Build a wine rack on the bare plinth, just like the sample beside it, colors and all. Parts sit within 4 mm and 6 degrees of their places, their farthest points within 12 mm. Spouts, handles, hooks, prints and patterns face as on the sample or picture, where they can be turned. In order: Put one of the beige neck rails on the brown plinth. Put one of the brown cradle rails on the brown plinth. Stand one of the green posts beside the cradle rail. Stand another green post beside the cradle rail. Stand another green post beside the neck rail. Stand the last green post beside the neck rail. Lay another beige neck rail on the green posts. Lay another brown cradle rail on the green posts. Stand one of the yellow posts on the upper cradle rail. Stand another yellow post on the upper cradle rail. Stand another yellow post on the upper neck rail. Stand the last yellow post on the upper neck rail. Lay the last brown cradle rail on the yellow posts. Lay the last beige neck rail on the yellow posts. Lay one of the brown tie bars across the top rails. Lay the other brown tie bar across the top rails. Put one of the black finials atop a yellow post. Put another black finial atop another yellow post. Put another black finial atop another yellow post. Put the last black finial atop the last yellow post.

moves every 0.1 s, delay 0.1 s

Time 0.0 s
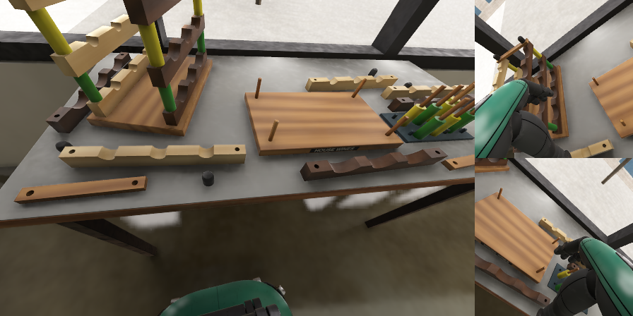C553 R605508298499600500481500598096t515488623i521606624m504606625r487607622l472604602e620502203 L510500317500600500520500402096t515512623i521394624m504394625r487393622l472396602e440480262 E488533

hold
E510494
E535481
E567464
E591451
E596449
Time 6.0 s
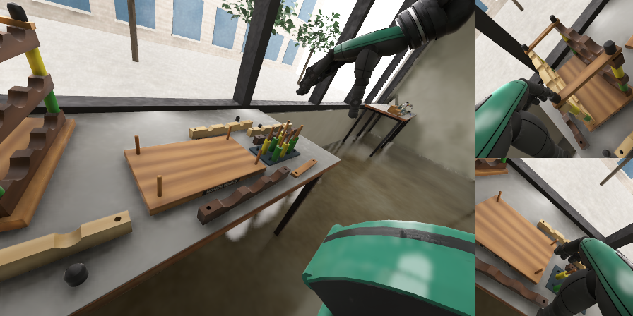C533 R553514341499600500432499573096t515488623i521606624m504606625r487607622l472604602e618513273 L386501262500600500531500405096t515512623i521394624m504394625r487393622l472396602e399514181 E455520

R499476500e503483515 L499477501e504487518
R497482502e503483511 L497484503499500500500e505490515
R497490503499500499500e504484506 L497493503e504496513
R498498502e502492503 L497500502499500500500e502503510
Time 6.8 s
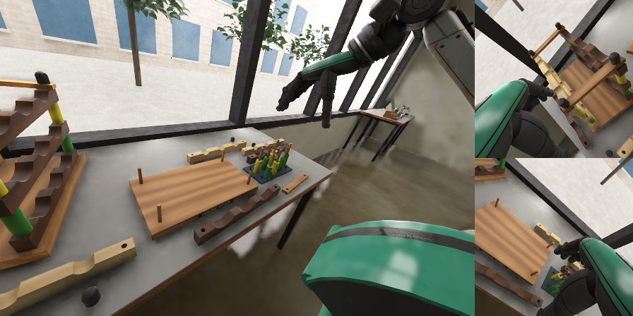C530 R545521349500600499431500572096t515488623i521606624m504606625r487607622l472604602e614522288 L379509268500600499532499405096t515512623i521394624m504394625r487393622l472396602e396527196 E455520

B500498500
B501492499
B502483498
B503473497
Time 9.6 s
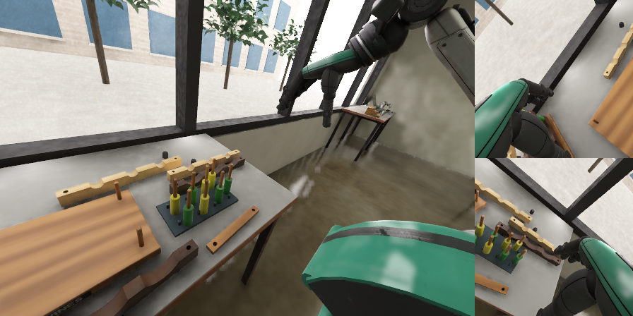C530 R545521349500600499431500572096t515488623i521606624m504606625r487607622l472604602e614522288 L379508267500600499532499405096t515512623i521394624m504394625r487393622l472396602e396527196 E455520

hold
hold
hold
E504501
E523505
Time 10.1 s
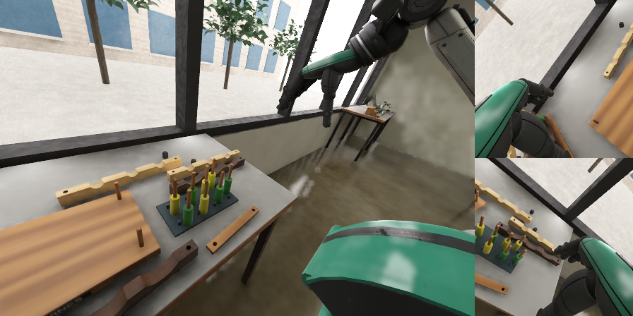C530 R545521349500600499431500572096t515488623i521606624m504606625r487607622l472604602e614522288 L379508268500600499532499405096t515512623i521394624m504394625r487393622l472396602e396527196 E455520

E555513
E590521
E618527
E629530
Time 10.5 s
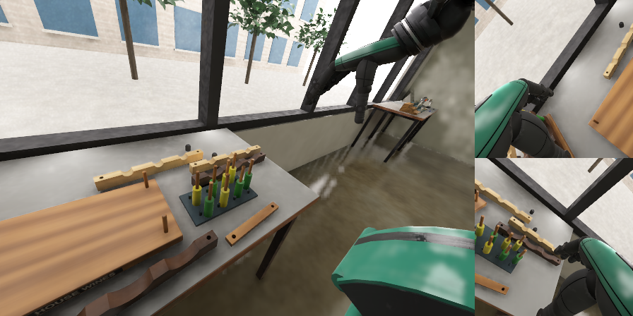C534 R564519340500600499444500583096t515488623i521606624m504606625r487607622l472604602e622521269 L387507288500600499516499401096t515512623i521394624m504394625r487393622l472396602e392525214 E464522

E623528
E599523
E563515
hold
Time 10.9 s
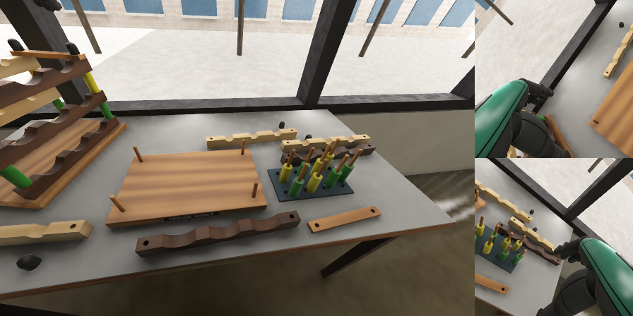C544 R610516299499600500489500599096t515488623i521606624m504606625r487607622l472604602e627518209 L429504336499600499467499406096t515512623i521394624m504394625r487393622l472396602e398522269 E493529

hold
hold
hold
hold
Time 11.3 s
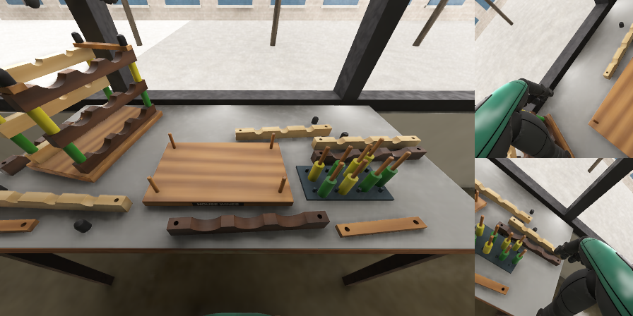C546 R617516287499600500500500600096t515488623i521606624m504606625r487607622l472604602e624517196 L441504344499600499457499410096t515512623i521394624m504394625r487393622l472396602e403522280 E500530

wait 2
Rr500499500
Ri501500500m501500500r500480501l501492504
Ri502500500m502500500r501448487l503463506
Ri502500500r502438457l507439486
Rr502460447l506448460
Rl504475456
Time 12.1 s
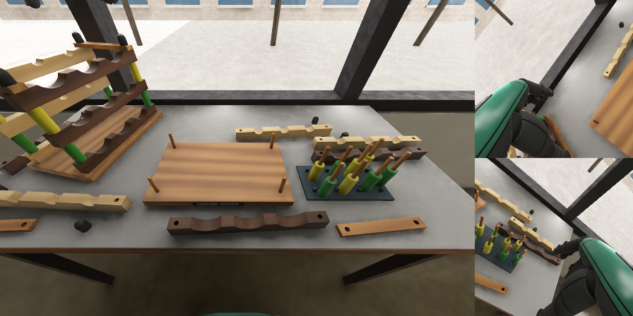C546 R617516287499600500500500600096t515488623i523605624m506606625r489552605l475563607e624517196 L441504344499600499457499410096t515512623i521394624m504394625r487393622l472396602e403522280 E500530

Rr501499488l500497472
Rr500500498l500500492
Rr500500498l501500498
R500499501501500501500r500501497l501500498
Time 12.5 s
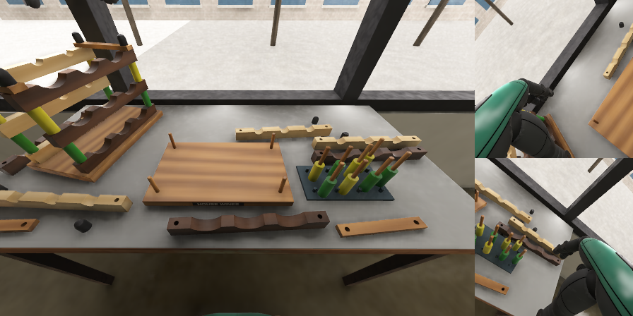C546 R617516287499600500500500600096t515488623i523606624m506606625r490540569l479538562e624517196 L441504344499600499457499410096t515512623i521394624m504394625r487393622l472396602e403522280 E500530

R499497503503501502500r500500498l500501497e502504503
R498493507505503504500r500500499l500500499e504508506
R497489511508505506500r500500499l500500499e506511510
R496485515511506509500e507515513
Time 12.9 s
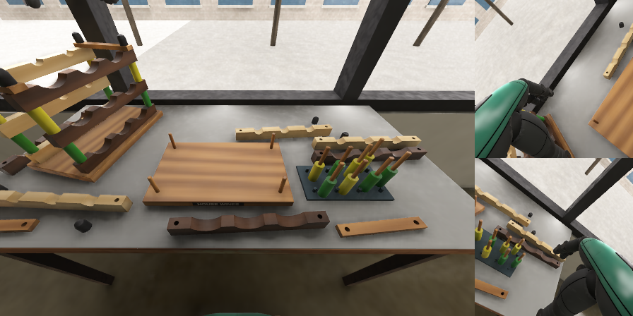C545 R616515289497600503502497600096t515488623i523606624m506606625r490540567l479539560e625519197 L441504344499600499457499410096t515512623i521394624m504394625r487393622l472396602e403522280 E500530

R494479518514507512500e508517517
R491473521515507514500e509518523
R487466523517506515500e508514526
R484465526516504516500e507512531
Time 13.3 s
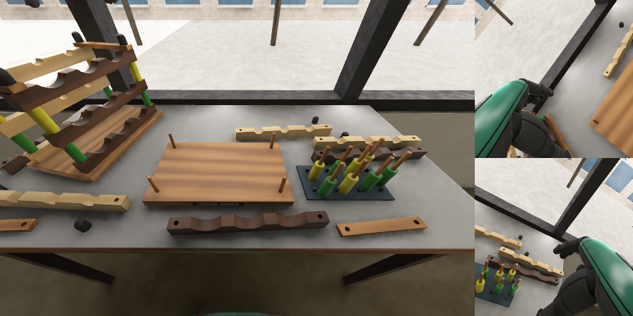C546 R613506296483596522513480597096t515488623i523606624m506606625r490540566l479539559e628525204 L441504344499600499457499410096t515512623i521394624m504394625r487393622l472396602e403522280 E500530

R481470531512499515500e507510541
R479485539505491509500e504504549
R477503546498484502500e500496550
R475517548493480495500e496491548 Le499500500
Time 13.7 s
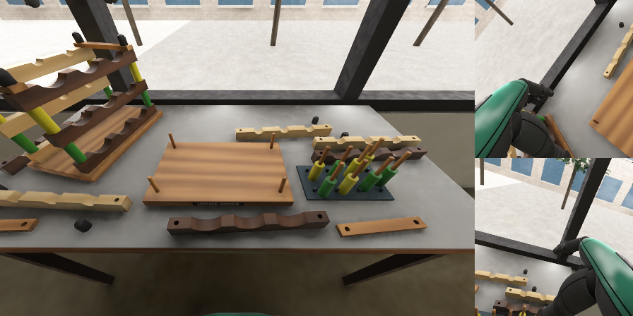C546 R605494310465586536516467593096t515488623i523606624m506606625r490540566l479539559e631529220 L441503344499600500457499410096t515512623i521394624m504394625r487393622l472396602e403522280 E500530

R473519545492480491500e492485545 Le499499499
R472516540493481488500e489479541 Le499500500
R473515535493483487500e486476537
R475512531494486486500e485476531
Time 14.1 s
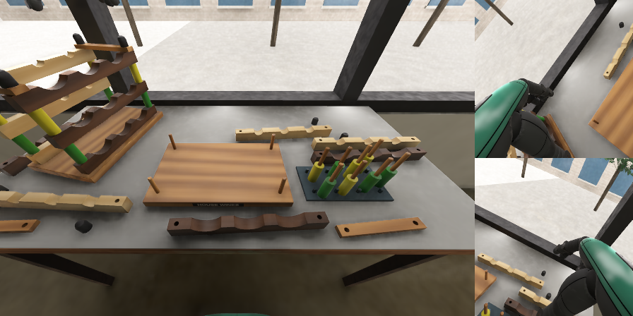C545 R595502327466593517487478597096t515488623i523606624m506606625r490540566l479539559e628523239 L441504344499600500457499410096t515512623i521394624m504394625r487393622l472396602e403522280 E500530

R479509526495488485500e484475526
R484506520496490485500e484474520
R489503515496492487500e484475516
R493501513497494489500e486479511
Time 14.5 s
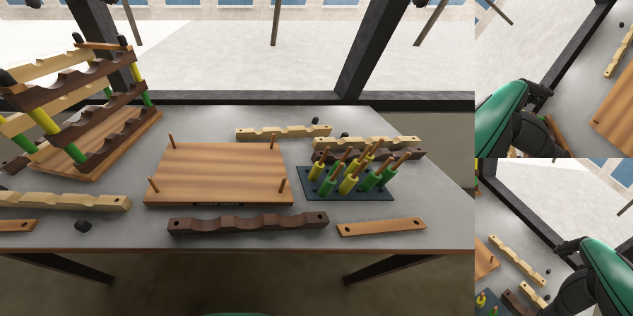C545 R587506338484599504466491594096t515488623i523606624m506606625r490540566l479539559e621513251 L441504344499600499457499410096t515512623i521394624m504394625r487393622l472396602e403522280 E500530

R496500510498495490500e488484508
R498499506499497492500e492489504
R499498502500499495500e495492502
hold
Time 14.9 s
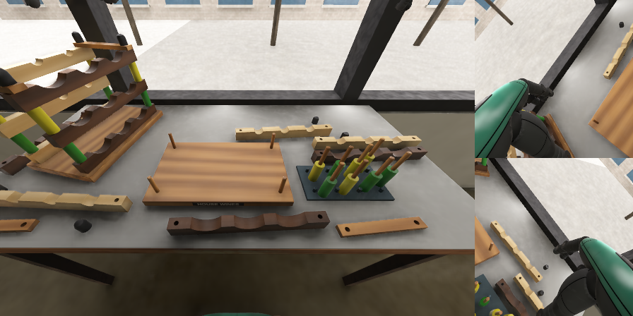C546 R586506342498600500459500591096t515488623i523606624m506606625r490540566l479539559e616505254 L441504344499600499457499410096t515512623i521394624m504394625r487393622l472396602e403522280 E500530

R500499500
hold
hold
R497505502t500501500i500497501m500499500
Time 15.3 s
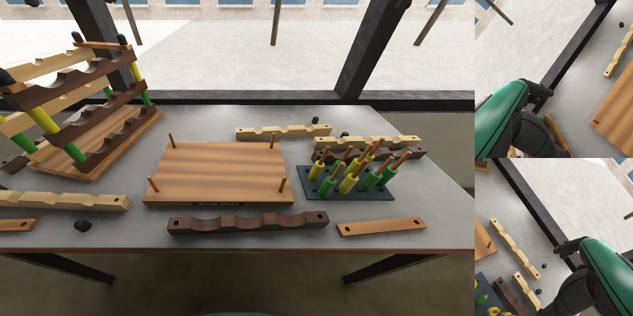C546 R586506342500600500459500591096t515488623i523606624m506606625r490540566l479539559e616504254 L441503344499600499457499410096t515512623i521394624m504394625r487393622l472396602e403522280 E500530

R494511505t500506501i500490501m500493500
R490522512500502500500t500512501i500486501m500488500
R486531517500503500500t500514501i501488500m500488500
R481542523500505500500t500511500i501489500m500488500
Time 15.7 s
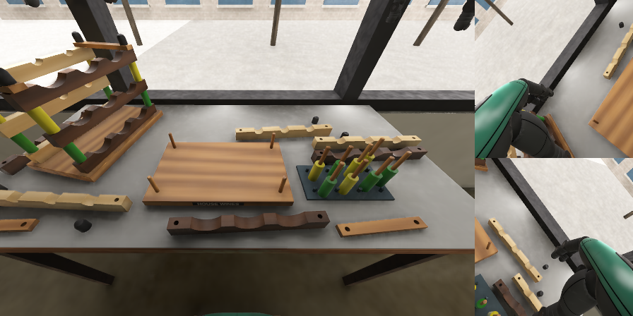C546 R583512346500600500460500592083t515497624i523593626m506597625r490540566l479539559e616506255 L441503344499600499457499410096t515512623i521394624m504394625r487393622l472396602e403522280 E500530

R477548526500506500500t500509500i500489500m500488500e498509509
R475552528500507500500t500511500i500489500m500488500e495507512
R475551528501507500500t500512500i500496500m501489500e493507515
R475552528501507500500t500504500i500495500m501495500e490507518
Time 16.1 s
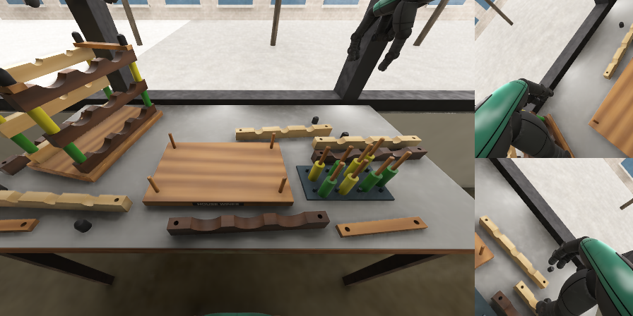C546 R573534358500600499469501595052t515513624i524579626m506580625r490540566l479539559e614510262 L441504344499600499457499410096t515512623i521394624m504394625r487393622l472396602e403522280 E500530

R475552528501507500500t500503500m500496500
R476552528501507500500t500499500i500499500m500499500
R476552528501508500500t500507499i500497499m500496499r500500499
R475552528500508500500t500502500i500499500m500499500r500500501
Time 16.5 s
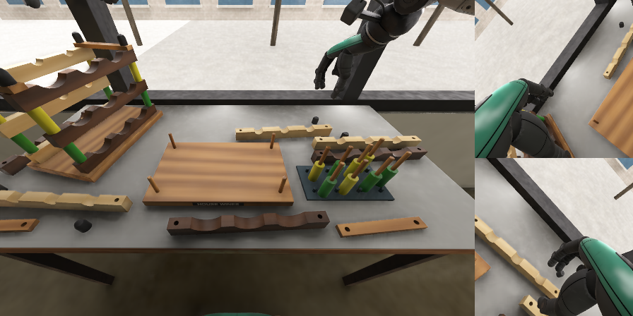C546 R564553368500600500477500597047t515515624i524577626m506577625r490540566l479539559e610513268 L441504344499600499457499410096t515512623i521394624m504394625r487393622l472396602e403522280 E500530

R475552528500507500500t500503500i500498500m500498500r500501500e474512527
R475552528501506500500t500499500i500501500m500501500r500500501e471513527
R477551527501505500500m500501500e470516525
R480547523501505500500e471518523
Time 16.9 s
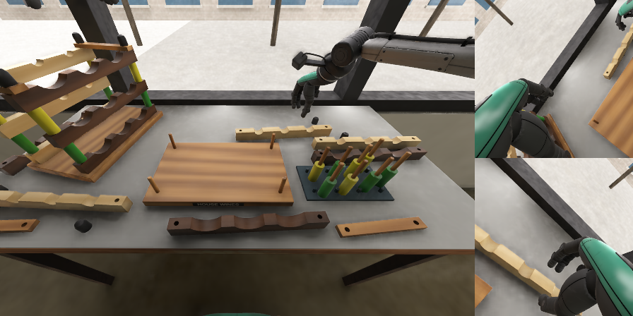C545 R554575379500600499487501599043t515518624i524575625m506576625r490540566l479539559e600518279 L441504344499600499457499410096t515512623i521394624m504394625r487393622l472396602e403522280 E500530

R484540519501504500500e475518518
R489529513501503500500r500500499
R494517507501502500500
R498507502
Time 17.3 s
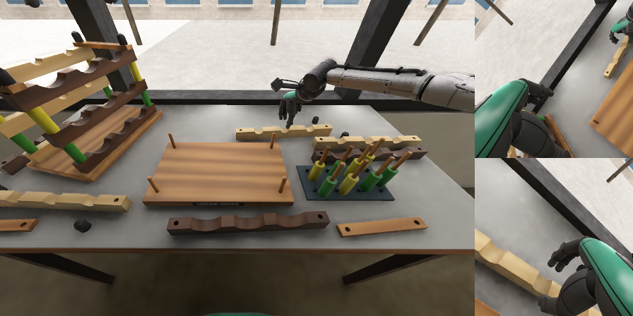C546 R548589385500600499491501600044t515517624i524576625m506576625r490540566l479539559e590525287 L441504344499600499457499410096t515512623i521394624m504394625r487393622l472396602e403522280 E500530

hold
hold
hold
hold
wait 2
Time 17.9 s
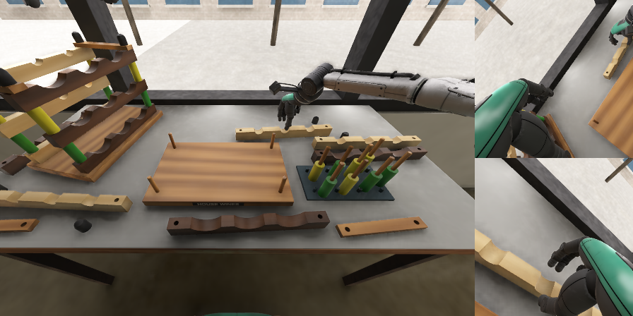C546 R548591386500600500492500600044t515517624i524576625m506576625r490540566l479539559e589526287 L441504344499600499457499410096t515512623i521394624m504394625r487393622l472396602e403522280 E500530

hold
R502502501500501500500t500501500
R504506501t500508500i500497500m500496500r500500499
R503510501t500502500i500498500m500498500r500500501
R502512500t500505500i500497500m500497500r500501500
R500517500t501514497i499492499m500493498r500501498l500501498
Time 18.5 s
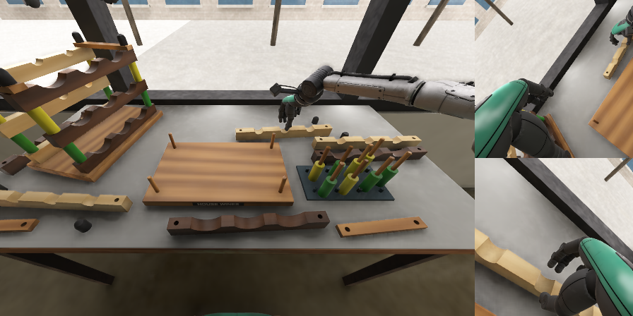C546 R549593386500600500493500600038t515521624i524574625m506574625r490540566l479539559e589527288 L441504344499600499457499410096t515512623i521394624m504394625r487393622l472396602e403522280 E500530

R500520500t500501500i500499500m500499500r499500500l500500501
R500519500t500495501r500499501l500500501
R500514500
R500507499
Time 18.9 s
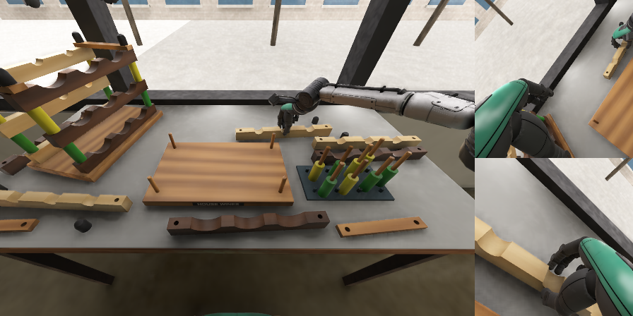C546 R549600386500600500493500600032t515525624i524571625m506571625r490540566l478539559e588531288 L441504344499600499457499410096t515512623i521394624m504394625r487393622l472396602e403522280 E500530

R500503499
hold
hold
R500499500t500504500i500498500m500498500
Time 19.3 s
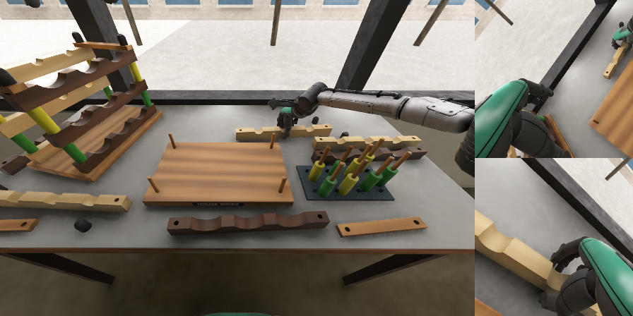C546 R549602386500600500493500600037t515521625i524572625m506572625r490540566l478539560e588532288 L441504344499600499457499410096t515512623i521394624m504394625r487393622l472396602e403522280 E500530

Rt500506500i500496500m500495500
Rt500506500i500496500
Rt500505500i500496500m500495500
Rt500505500i500496500m500495500
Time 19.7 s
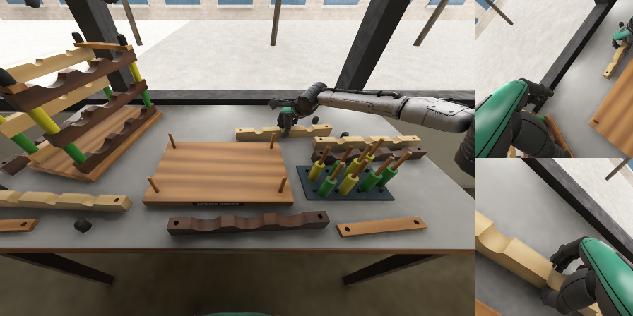C546 R549602386500600500493500600026t515527625i524568625m507567625r490540566l478539560e588532288 L441504344499600499457499410096t515512623i521394624m504394625r487393622l472396602e403522280 E500530

Rt499500500i500496500m499500500
Rt500505499i500499500m500498499
Rt501515496i499495499m500494498r500501498l501500498
Rt502524492i499491497m500490496r500500497
Rt502525491i498489496m499488495r500500497l501500497
Ri498488496m499487495r500500497
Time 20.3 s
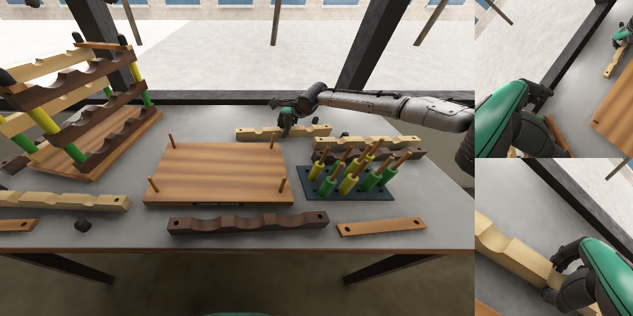C546 R549602386500600500493500600022t515529624i524567625m506567625r490540564l479539557e588532288 L441504344499600499457499410096t515512623i521394624m504394625r487393622l472396602e403522280 E500530

Rr500500497l501500497
Ri499488497r500500497
Rr500500497l500500498
R500498500r500500497l500500498
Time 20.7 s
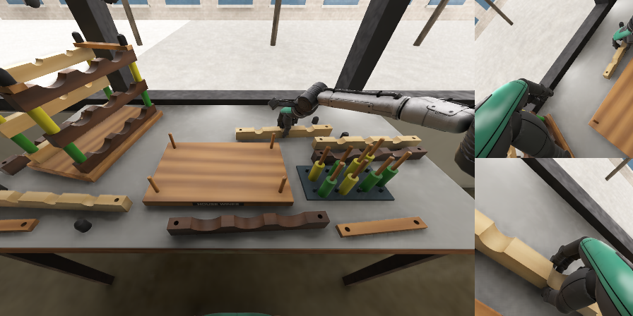C546 R549602386500600500493500600022t515529624i523567625m506566625r490540560l479539555e588532288 L441504344499600499457499410096t515512623i521394624m504394625r487393622l472396602e403522280 E500530

R500493500
R499485499r500501498l500501498e501490499
R496472495e504482497
R492460489
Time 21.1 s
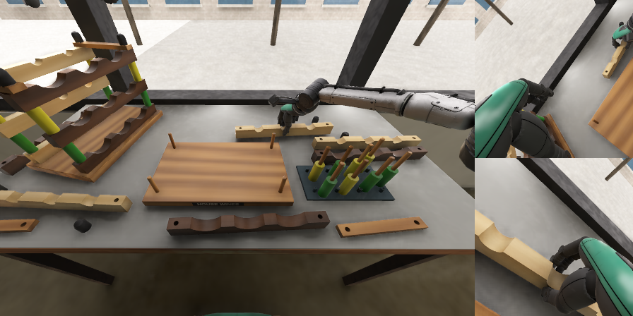C546 R549599386500600500493500600022t515529624i524567625m506566625r491540558l479540552e588530288 L441504344499600499457499410096t515512623i521394624m504394625r487393622l472396602e403522280 E500530

R484452480500501500500r499501499l500501499
R477450472
R471453465500501500500e508470489
R467457461500501500500r500502499l500501500e506472489
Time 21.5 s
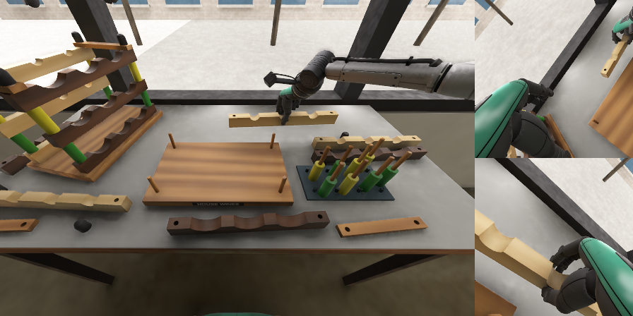C546 R542581377500600500494500600022t515529624i524567625m506566625r490541557l478541551e592520285 L441504344499600499457499410096t515512623i521394624m504394625r487393622l472396602e403522280 E500530

R464464457e501473490
R462472454499502500500
R460478452
R459484450
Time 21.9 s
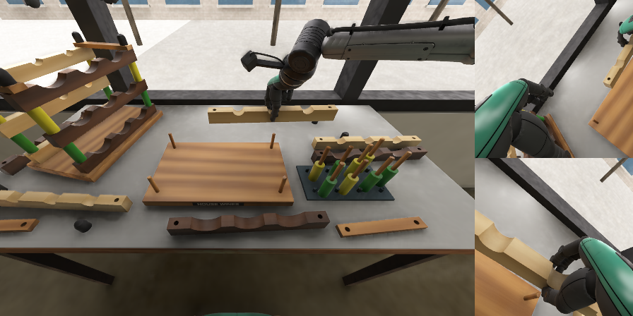C546 R525567358500600500496500600022t515529624i524567625m506566625r490543556l478542551e593508280 L441504344499600499457499410096t515512623i521394624m504394625r487393622l472396602e403522280 E500530

R457489449499501500500e487483499
R457493449e483483501
R457496449499501500500e479485503
R457499449500501500500e476486504
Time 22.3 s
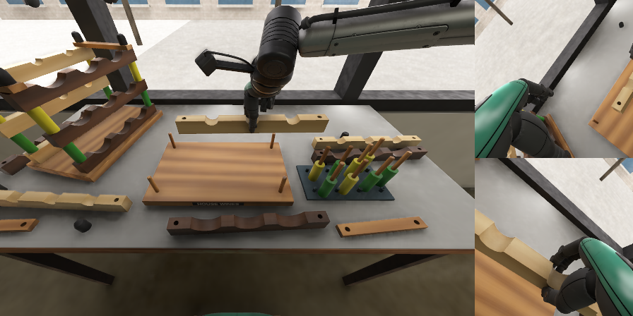C546 R511564340500600500498500600022t515529624i524567625m506567625r490543556l478542551e589503280 L441504344499600499457499410096t515512623i521394624m504394625r487393622l472396602e403522280 E500530

R458506450500501500500e471487505
R461512453499501500500
R469522463499501500500
R479528474
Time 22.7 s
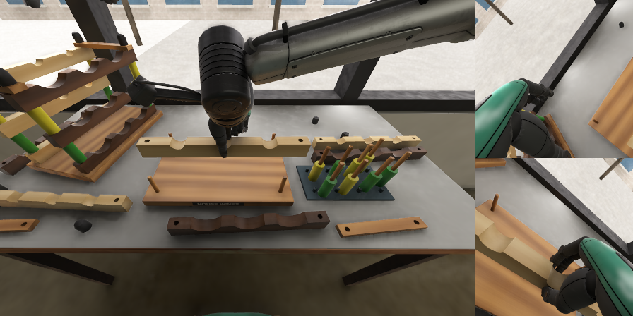C546 R493568320501600500500500600022t515529624i524567625m506566625r490543556l478542551e576498283 L441504344499600499457499410096t515512623i521394624m504394625r487393622l472396602e403522280 E500530

R489526486
R496518495
R500509499
hold
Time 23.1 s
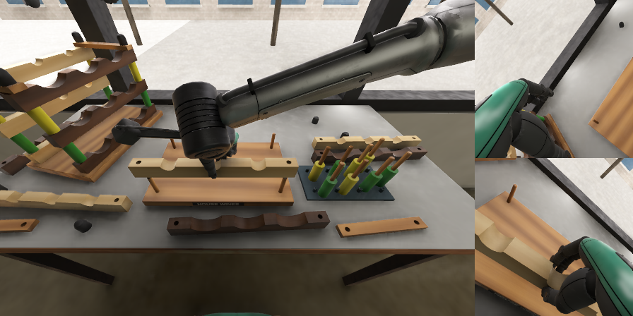C546 R490577316501600500500500600022t515529624i524567625m506566625r490543556l478542551e571500285 L441504344499600499457499410096t515512623i521394624m504394625r487393622l472396602e403522280 E500530

hold
hold
R501502501
R502506501
R502508500501500500500e499499500
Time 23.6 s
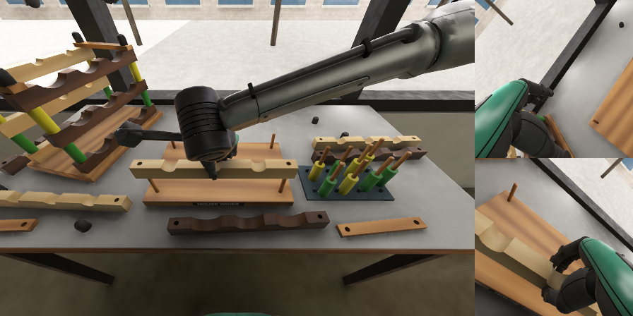C546 R490577316500600500500500600022t515529624i524567625m506566625r490543556l478542551e572501286 L441504344499600499457499410096t515512623i521394624m504394625r487393622l472396602e403522280 E500530

R501507499
R500506500
R500506500
R500504500
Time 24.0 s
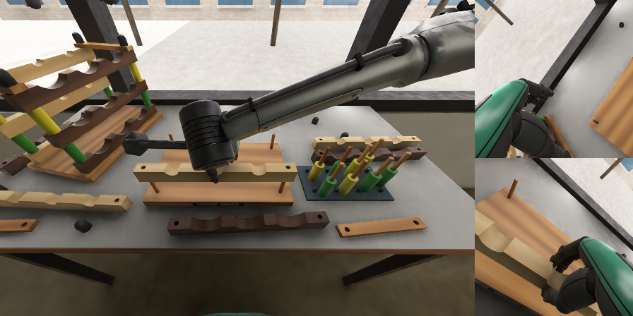C545 R491581316500600501500499600022t515529624i523566625m506566625r490543556l478542551e571502286 L441504344499600499457499410096t515512623i521394624m504394625r487393622l472396602e403522280 E500530

hold
hold
hold
R500504500t502527490i498485496m500486495
R500510500t503532487i498483494m499483493
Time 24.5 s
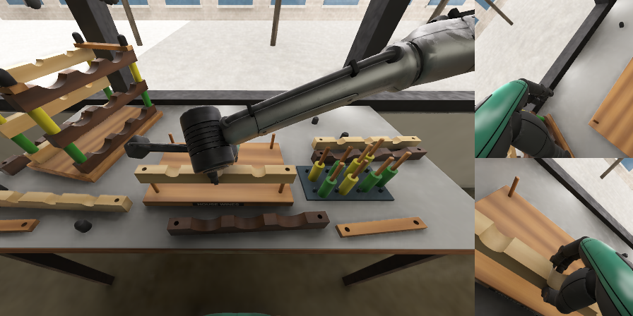C545 R491582316501600500500500600022t515529624i523566625m506566625r490543556l478542551e571502287 L441504344499600499457499410096t515512623i521394624m504394625r487393622l472396602e403522280 E500530

R500518500t503533486i498482494m499483493
R500523499t503534486
R500523499i498483494
R500520500e493508504
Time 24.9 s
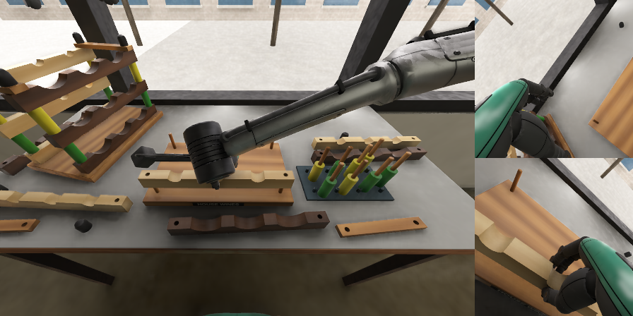C545 R491589316501600500500500600022t515529624i524566625m506566625r490543556l478542551e569506288 L441504344499600499457499410096t515512623i521394624m504394625r487393622l472396602e403522280 E500530

R500517499
R500518500
R500514500
hold
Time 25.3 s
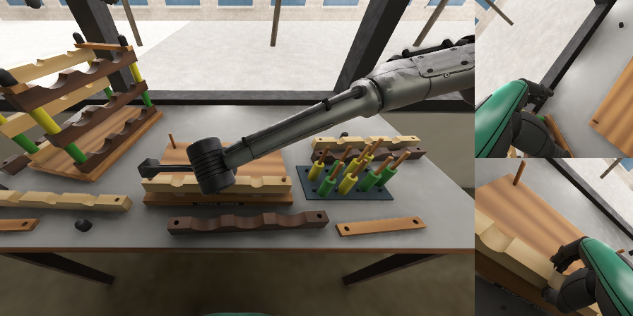C545 R491594317500600501500499600022t515529624i524565625m506565625r490543556l478542551e568508290 L441504344499600500457499410096t515512623i521394624m504394625r487393622l472396602e403522280 E500530

hold
hold
R501509499499500499500
R501512499498500498500e499511504
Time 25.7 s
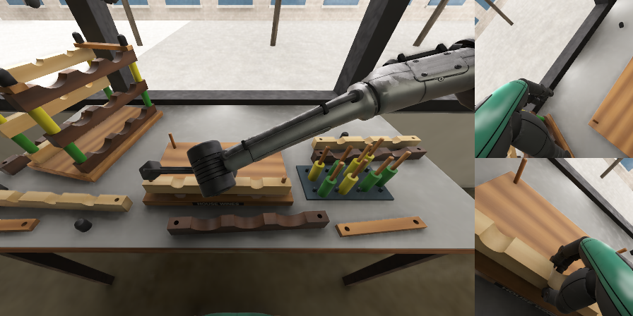C545 R491594317500600501500499600022t515529624i524565625m506565625r490543556l478542551e567508290 L441504344499600500457499410096t515512623i521394624m504394625r487393622l472396602e403522280 E500530

R501515499e500518506
R502516500e501516505
R502513499e500511503
R502509499e501507502
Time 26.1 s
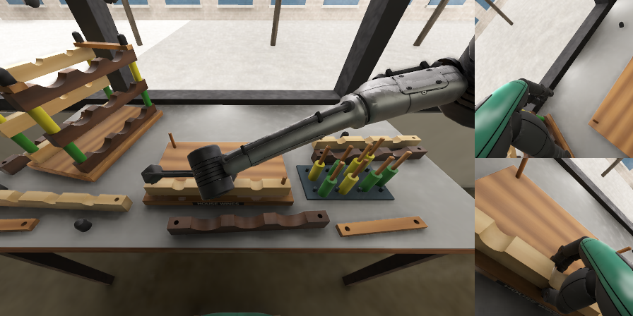C545 R491598317501600500500500600021t515529624i524565625m506565624r490543556l478542551e568513292 L441504344499600500457499410096t515512623i521394624m504394625r487393622l472396602e403522280 E500530

Rt504535485i498484495e500506502
hold
hold
hold
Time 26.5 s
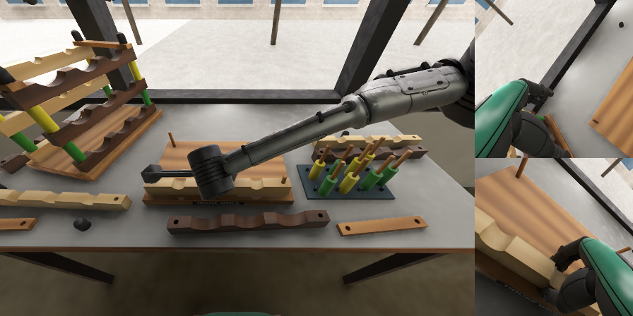C546 R491597316501600500500500600021t515529624i524565625m506565624r490543556l478542551e568513291 L441503343499600500457499410096t515512623i521394624m504394625r487393622l472396602e403521280 E500530

Lr500502500
Li501500500m501500500r500520501l501508504
Li502500500r501552487l503537506
Li502500500m502500500r502561457l507561486
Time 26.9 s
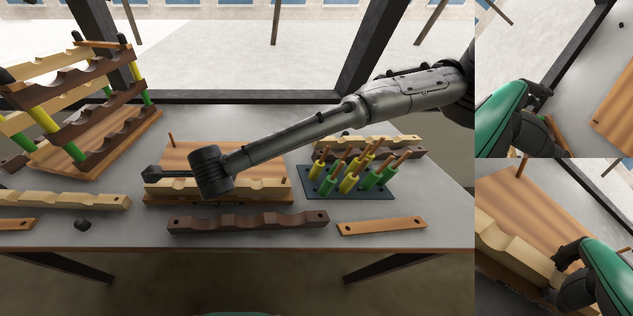C546 R491597316501600500500500600021t515529624i524565625m506565625r490543556l478542551e568513291 L441503343499600500457499410096t515512623i522394624m505394625r488408623l472402605e403521280 E500530

Lr502540448l506552460
Lr502513462l504525456
Lr501501488l500503475
Lr500500498l500500492
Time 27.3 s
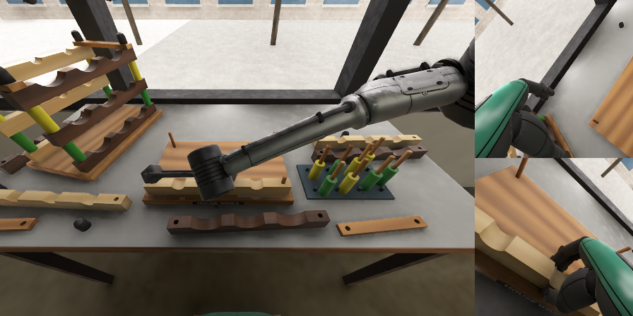C546 R491597316501600500500500600021t515529624i524565625m506565625r490543556l478542551e568513291 L441503343499600500457499410096t515512623i523394624m506394625r490460569l479462567e403521280 E500530

Rt503527490i498488496m500488495 L499500501t500498501i500506501m500503500r500500497l500499495
R501504500t501509498i499496499m500496499 L494501501t500492501i500511501m500508500e495499495
R500500500500500500500t500499500i500501500m499500500 L486502500t500489501i501514501m500512500e488496489
R500499500t500499500i500501500m500501500 L472508498t500488501i501512500m500512500e478498480
